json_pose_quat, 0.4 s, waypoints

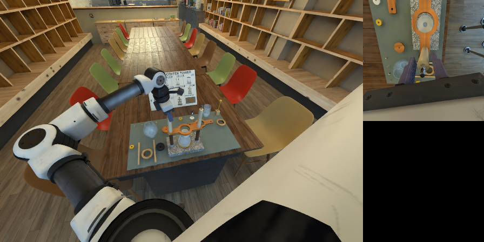R 663 -234 1015, -2 -18 -98, -99 12 0, 33. Base. Head -32 46. Camera 238 -42 1463, 59 -37 -72, -53 -85 0
{"arm": {"position": [0.663, -0.234, 1.015], "rotation": [0.068, 0.660, -0.746, 0.059], "gripper": 0.033}, "base": [0.000, 0.000, 0.000], "head": [-0.557, 0.806]}

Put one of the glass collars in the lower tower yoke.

{"arm": {"position": [0.663, -0.223, 1.043]}}
